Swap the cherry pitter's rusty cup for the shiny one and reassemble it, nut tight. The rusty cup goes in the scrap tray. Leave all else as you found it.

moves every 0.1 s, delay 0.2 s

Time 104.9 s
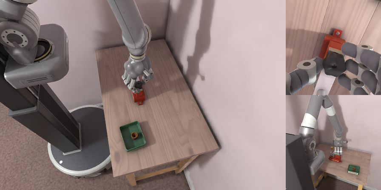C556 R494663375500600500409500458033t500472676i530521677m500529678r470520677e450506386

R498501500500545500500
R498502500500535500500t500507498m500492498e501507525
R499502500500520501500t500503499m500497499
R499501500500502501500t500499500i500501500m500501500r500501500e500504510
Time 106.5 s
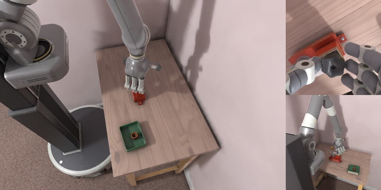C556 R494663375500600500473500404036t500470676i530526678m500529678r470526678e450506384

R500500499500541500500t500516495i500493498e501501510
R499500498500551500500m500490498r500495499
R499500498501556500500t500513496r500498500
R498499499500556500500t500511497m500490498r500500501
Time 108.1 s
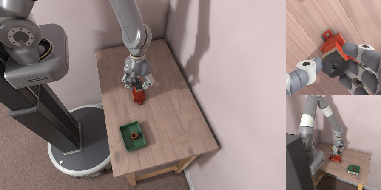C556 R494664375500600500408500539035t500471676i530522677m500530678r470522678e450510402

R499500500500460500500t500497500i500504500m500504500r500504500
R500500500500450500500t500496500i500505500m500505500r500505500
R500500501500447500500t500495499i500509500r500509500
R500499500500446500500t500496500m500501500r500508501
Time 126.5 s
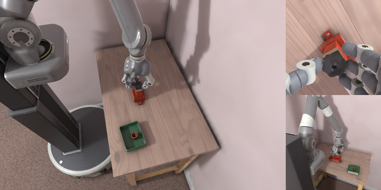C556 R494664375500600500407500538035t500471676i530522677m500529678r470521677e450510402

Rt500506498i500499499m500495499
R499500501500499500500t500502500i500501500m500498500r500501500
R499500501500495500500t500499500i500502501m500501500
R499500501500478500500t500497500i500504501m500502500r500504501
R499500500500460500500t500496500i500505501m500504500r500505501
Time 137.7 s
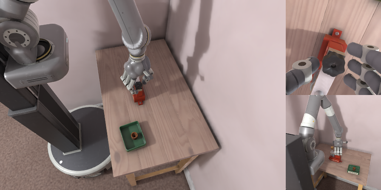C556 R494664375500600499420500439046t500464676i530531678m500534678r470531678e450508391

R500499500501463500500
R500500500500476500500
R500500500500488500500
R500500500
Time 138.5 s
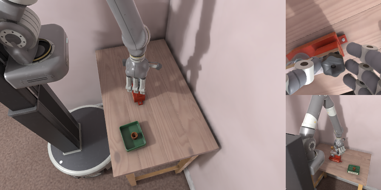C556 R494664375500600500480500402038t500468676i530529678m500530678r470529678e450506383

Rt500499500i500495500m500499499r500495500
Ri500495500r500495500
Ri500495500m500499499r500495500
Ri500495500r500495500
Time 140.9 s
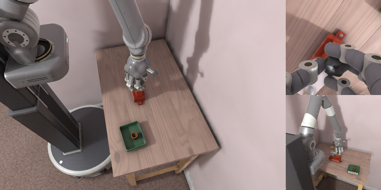C556 R494664376500600499429499429032t500475675i530495672m500531678r470495672e451507389

hold
Ri500499499m500475492
R498499497500505500500
R498499497500517500500
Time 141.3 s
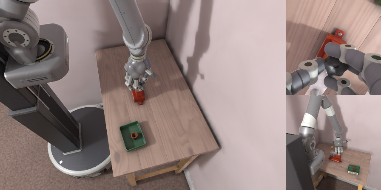C556 R494664376500600500423500436033t500475675i530495672m500532678r470495672e451507390

R498499496500530500500
R497499496500534499500i500502502m500474492e498501507
R497499496500532500500
R496499497500520500500i500500501r500499500
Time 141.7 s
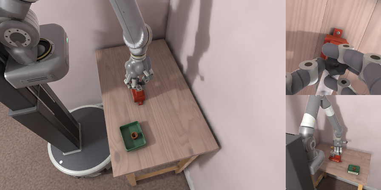C556 R495664376500600500408500460032t500476675i530493670m500531678r470495672e451508393

R496500498
hold
hold
Rt500513496m500486497
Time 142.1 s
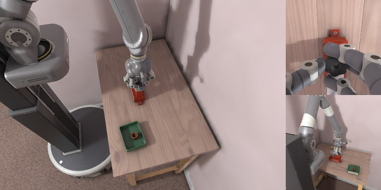C556 R495664376501600499402500480032t500476675i530494672m500532679r470494672e450508395

Rt500499500m500499500
R496499498t500499500i500502500m500501500r500502500
Rt500498500i500504501m500503500r500504501
Rt500498500i500505501m500504500r500505501
Rt500494499i500517503m500508499r500515502
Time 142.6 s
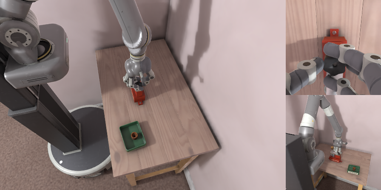C556 R494664376500600500402500481037t500472676i530494671m500532679r470495672e450508395

Rt500485500i500538505m500512500r500532505
Rt500483500i500532505m500508500r500530505
Rt500490500i500524503m500502499r500524503
R500500500t500499500i500511501m500497499r500513501
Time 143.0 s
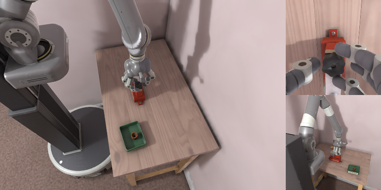C556 R494664375500600500402500482055t500463675i530518676m500542679r470516676e450508395

R500497500t500505501m500494500r500507501
R500491500t500506500m500494500
R500483500t500504500r500502500
R499477500
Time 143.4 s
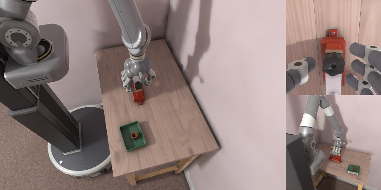C556 R494663375500600500402500482057t500459676i530535677m500539678r470534678e449508395

R499469500500499500500r500501500
R498460500500498499500
R493458500500498495500
R486464500500498490500
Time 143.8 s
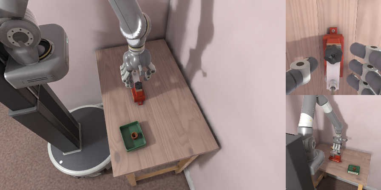C556 R494651375501600500402501481051t500462676i530535678m500536678r470535678e441503395

R482472500499499488500
R484480500499499489500
R489488501500499492500
R495495500
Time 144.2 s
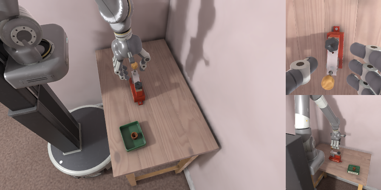C556 R488636375516599500404515479051t500462676i530535678m500536678r470536678e418492387

R499499500
hold
hold
hold
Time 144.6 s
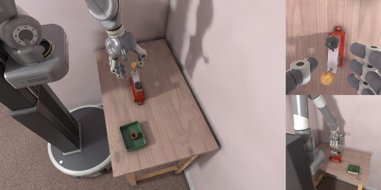C556 R486634375521598500405520478051t500462676i530535678m500536678r470536678e409490380

hold
hold
hold
hold
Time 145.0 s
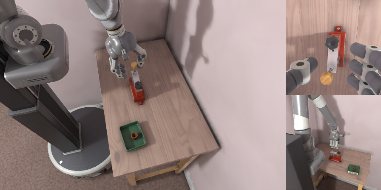C556 R486634375521598500405520478051t500462676i530535678m500536678r470536678e410490381

hold
hold
hold
hold
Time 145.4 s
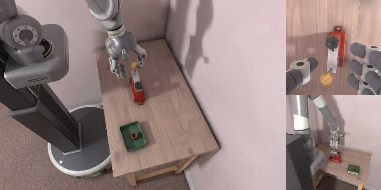C556 R486634375521598500405520478051t500462676i530535678m500536678r470536678e410490381

hold
hold
hold
hold
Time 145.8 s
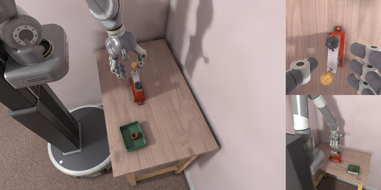C556 R486634375521598500405520478051t500462676i530535678m500536678r470536678e410490381

done
